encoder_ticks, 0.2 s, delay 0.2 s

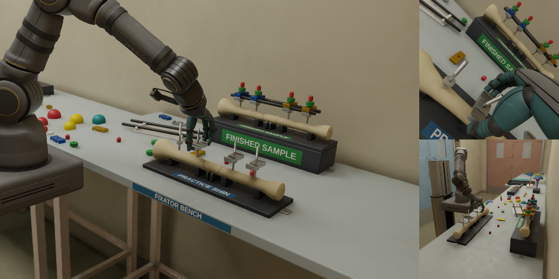R joints 50 18 -12 107 53 50 -93, 359 -316 94, 2 5 -100, 100 0 2, 53, tips 13 6 105, 20 72 106, 6 72 105. Torso joints 528. Base. Camera -409 -929 423, 76 57 -31, 62 -78 7
2619,2258,1912,3261,2646,2622,985,53,13,6,105,20,72,106,6,72,105,528,0,0,2048

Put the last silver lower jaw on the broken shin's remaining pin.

2601,2209,1902,3230,2592,2668,1067,58,13,4,105,20,74,106,6,73,105,528,0,0,2048
